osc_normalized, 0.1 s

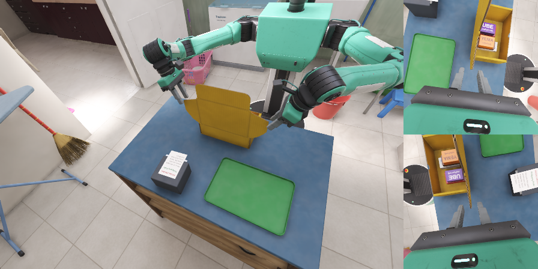R 725 -299 1013, 3 36 -93, 100 2 3, 33. L 727 77 1006, -1 -47 -88, -100 1 0, 32. Base. Camera 1209 113 1508, -52 -38 -77, -46 88 -12

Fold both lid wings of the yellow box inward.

[0.001, 0.026, -0.057, 0.003, 0.013, -0.002, 0.53, -0.002, -0.023, -0.046, 0.000, 0.000, 0.000, 0.53, 0.000, 0.000, 0.000]
